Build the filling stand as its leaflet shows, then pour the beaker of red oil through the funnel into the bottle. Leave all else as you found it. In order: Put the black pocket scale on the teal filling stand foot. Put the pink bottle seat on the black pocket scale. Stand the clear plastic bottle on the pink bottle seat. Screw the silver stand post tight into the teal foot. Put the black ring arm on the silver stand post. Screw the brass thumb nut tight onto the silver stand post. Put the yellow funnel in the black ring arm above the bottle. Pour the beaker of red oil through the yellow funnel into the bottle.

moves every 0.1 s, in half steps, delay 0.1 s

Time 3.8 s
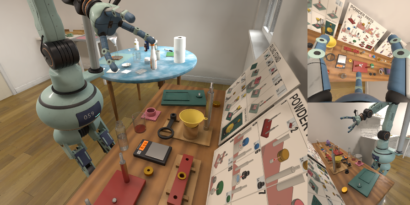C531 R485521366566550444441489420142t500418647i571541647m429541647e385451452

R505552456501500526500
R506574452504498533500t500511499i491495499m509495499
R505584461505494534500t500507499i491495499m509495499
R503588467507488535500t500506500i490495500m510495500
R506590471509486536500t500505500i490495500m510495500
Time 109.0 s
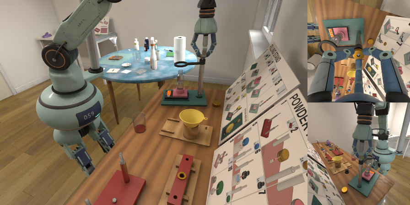C531 R553553437500600497569498428022t500480645i516509645m484509645e466484438

R501498498501606498500
R501500498499608497500
R501498498499608497500
R501498498499606497500
R501500498499606497500
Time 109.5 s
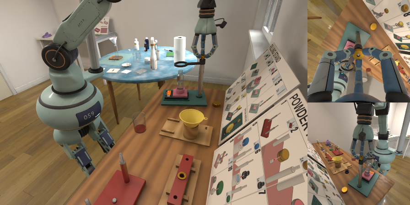C531 R553553437499600497474497403022t500480645i516509645m484509645e467484438

R501500498499608497500
R501498498499606497500
R501498498499600497500
R501500498499562497500
hold
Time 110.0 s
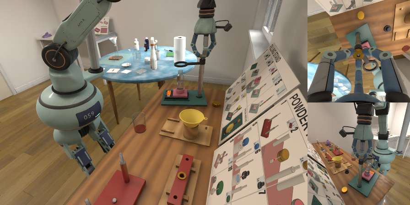C531 R552553437500600497405499468022t500480645i516509645m484509645e466484438

hold
hold
R501500498500500500500
hold
hold
hold
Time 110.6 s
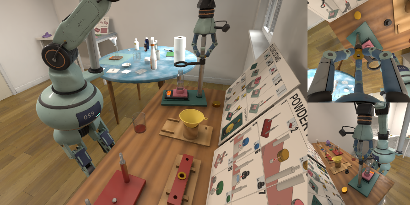C531 R552553437500600498402500478022t500480645i516509645m484509645e466484438

Rt500510496i487493493m514491492
Rt500502499i498499499m503498499
Rt500498500i501501500m499501500
Ri502501500m499501500
Ri501500500
hold
R500502500500482500500
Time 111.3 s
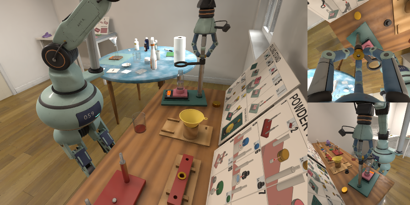C531 R553553436500600497403500478027t500478645i518511645m481511645e466484438

R500500500499440502500
R500498500501404503500m502499499
R500500500501390503500
R501500498501392503500
R500500500502390501500
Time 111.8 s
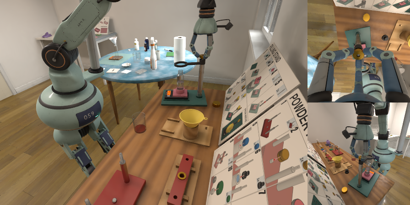C531 R553553437500600498433498426027t500478645i518511645m481510645e466484438

R500500500502390501500
R500500500502388501500
R500500500502390501500m502500500
R500500500500388500500
R500500500500388500500
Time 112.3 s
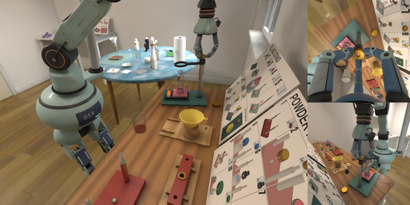C531 R553553437500600499530499405027t500478645i518511645m482510645e466484438

R500500500500388500500m502500499
R500500500500390500500
R500500500500390500500i499499499
R500500500500392500500
R500500500499390502500
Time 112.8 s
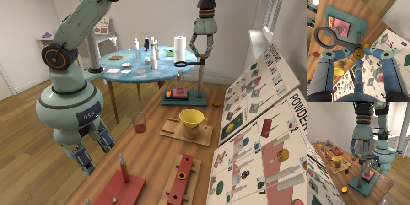C531 R553553437500600499598500478027t500478645i518511645m482510645e466484438

R500500500499390502500m501500500
R500500500500388500500i499498499
R500500500500390500500i499497499
R500500500500390500500
R500500500500390500500
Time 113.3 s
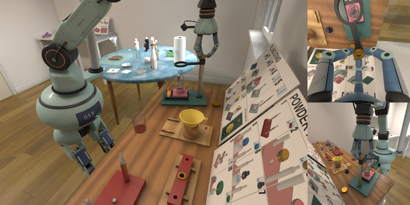C531 R553553437500600500568500573027t500478645i518512645m482510645e466484438

R498500499500388500500
R498500499500390500500m500500499
R501500498500390500500m500500499
R501500498498388499500i498497500m501500500
R500500500498390499500t500501500m501500500
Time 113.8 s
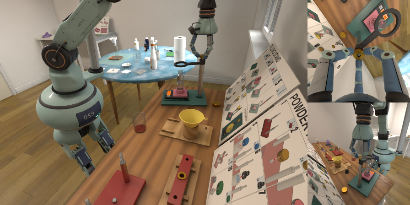C531 R553553437500600500471500596027t500478645i518511645m481511645e467484438

R500500500500390500500
R501500498500392500500i498497499
R501500498500408500500
R500500500500448500500
hold
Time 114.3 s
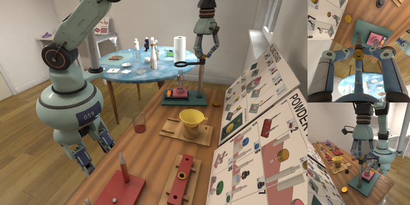C531 R553553437500600499404500529027t500479645i518510645m481511645e466484438

Rm502499500
hold
Rt500501501i502501501m498502501
Rt500499501i499499500m501500500
Rt500508497i489493495m512494495
Rt500515493i480488489m520488489
R500500500500518500500t500515493i480488488m521488488
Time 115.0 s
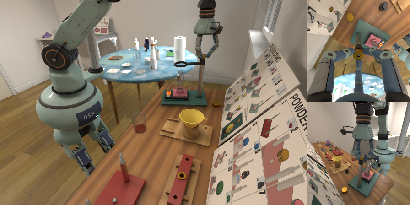C531 R553553437500600500403500522024t500480645i517510645m482510645e466484438

R500500500500560500500t500514493i480489488
R500500500500596500500
R500500500500606500500t500516492i477489486m521487487
R500500500500610500500
R500500500500610500500
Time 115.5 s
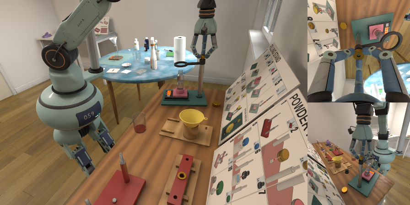C531 R552553437500600500441500581022t500481645i517508645m484510645e466484438

R500500500500610500500m521486487
R500500500500610500500
R500500500500608500500
R500500500500610500500
R500500500500612500500
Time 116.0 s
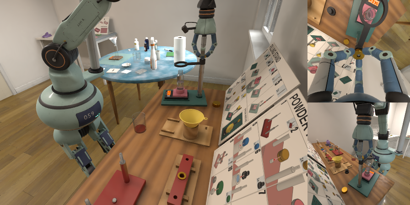C531 R552553437500600499540501592022t500481645i517508645m484510645e466484438

R500500500500610500500
R501500498500610500500i476490486m520486487
R501500498501610498500
R500500500501610498500
R500500500500610500500
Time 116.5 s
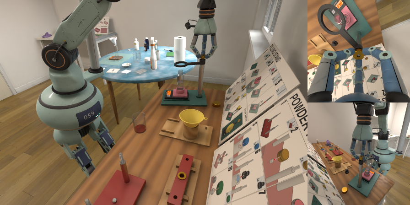C531 R553553437500600499599500512022t500481645i517509645m483510645e466484438

R503500499502612501500
R501500498500610500500
R500500500500610500500
R500500500500610500500
R501500498500610500500
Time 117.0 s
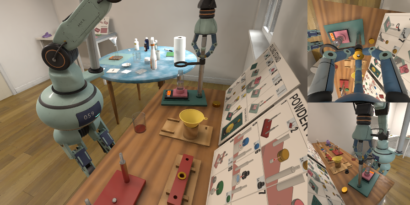C531 R553553437499600499561500421022t500481645i516509645m483509645e467484438

R501500498500610500500
R500500500500610500500
R500500500498612499500
R500500500498612499500
R500500500500610500500
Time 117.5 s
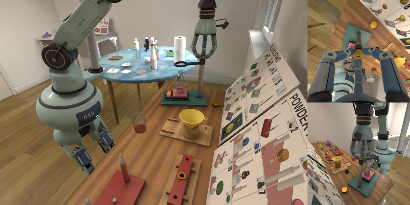C531 R553553437500600499462499407022t500481645i516509645m483509645e467485438

R500500500501610498500
R500500500500610500500
R500500500500592500500
R502500501500548500500
R500500500500514500500
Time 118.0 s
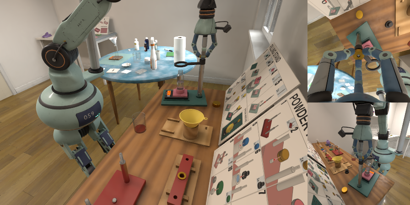C531 R553553437500600500403500475022t500481645i516509645m483509645e466484438

hold
hold
Rt500510496i486493493m514492493
Rt500502499i497499499m503499499
Rt500498500i501501500m499501500
Rt500498500i502501500m498501500
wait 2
R500500500500482500500
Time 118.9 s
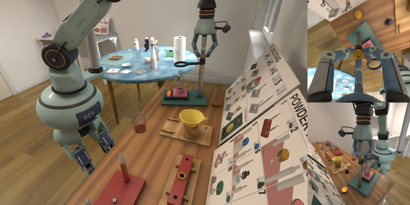C531 R553553437500600500403500477028t500478645i518510645m480511645e466484438

R500500500500440500500
R500500500500406500500
R500500500500392500500
R500500500500390500500
R500500500500390500500
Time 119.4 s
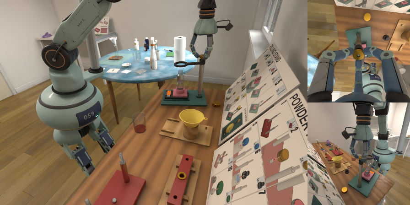C531 R553553437500600500433499426028t500478645i519511645m480511645e466484438

R500500500500388500500
R500500500500388500500
R500500500500388500500
R500500500500390500500
R500500500500390500500
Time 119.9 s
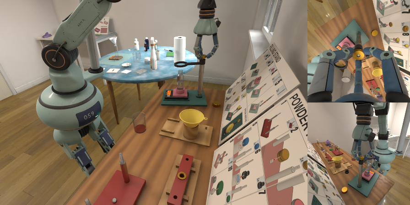C531 R553553437500600499530500405028t500478645i519511645m480511645e466484438

R500500500500392500500
R500500500500390500500
R500500500500388500500
R500500500500388500500
R500500500500390500500
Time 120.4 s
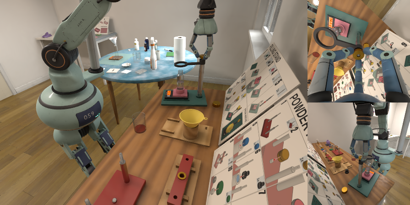C531 R553553437500600499598500478028t500478645i519511645m480511645e466484438

R500500500500392500500
R500500500499390502500
R500500500499390502500
R500500500500392500500
R501500498500392500500
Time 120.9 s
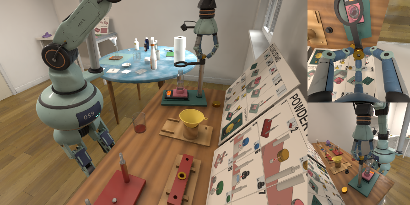C531 R553553437499600499568501573028t500478645i519511645m480511645e467484438

R501500498500388500500i499499500
R500500500500390500500
R500500500500388500500i499499499
R500500500500390500500
R500500500500392500500i499499499
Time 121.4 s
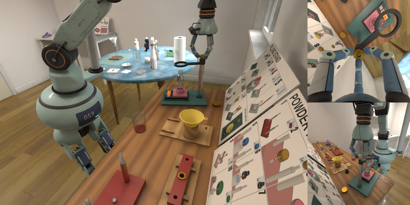C531 R553553437499600500471500596028t500478645i519511646m480511645e467484438

R500500500500390500500
R500500500500392500500
R500500500501408498500i499498500
R500500500501448498500i499499500
hold
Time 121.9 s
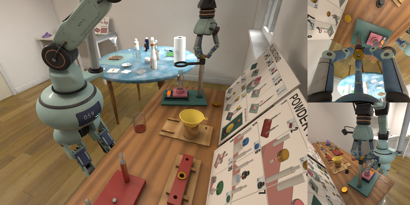C531 R553553437500600500404500528028t500478645i518511645m480511645e466484438

hold
Rt500501501i502501501m501500501
Rt500502501i503501501m502499501
R500500500500504500500m503499501
R500500500500538500500t500504501m504498501
R500500500500580500500t500502500i498499500m503499499
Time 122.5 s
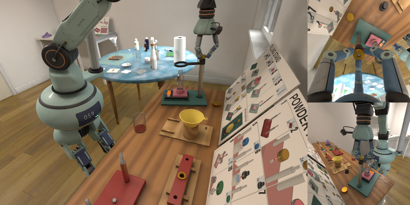C531 R553553437500600500403500523028t500479646i520512646m481511647e466484438

R500502500500602500500t500509496i488493495m511493494
R500502500499610502500t500516491i479488489m520487487
R500500500500610500500t500520488i476486485m524484483
R500500500500608500500t500519489m523485484
R499498502500610500500
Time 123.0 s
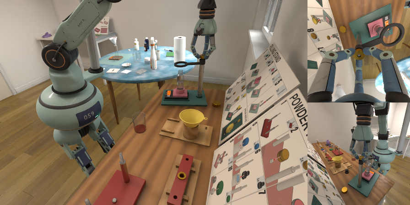C531 R553554437500600499459501591022t500482646i518510645m484510646e466484438

R499498502500612500500i478487486
R499498502500612500500m522485485
R499498502500612500500
R500498500500610500500
R502498501501610498500
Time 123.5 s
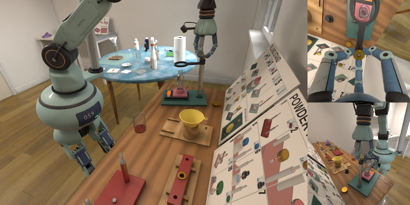C531 R553554437500600499558501581022t500481645i517509645m484509645e466484438

R502498501501610498500
R501498503500608500500
R502498501500610500500
R502498501500612500500
R502498501501608498500
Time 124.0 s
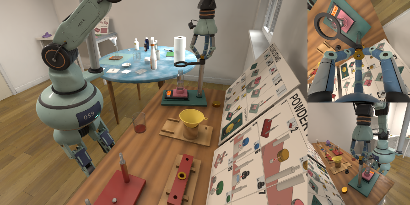C531 R553554437499600499600501491022t500481646i517509645m484509645e467484438

R502498501501608498500
R502498501500610500500i479488487m522485485
R502498501500612500500
R502498501500612500500
R503498499499610497500
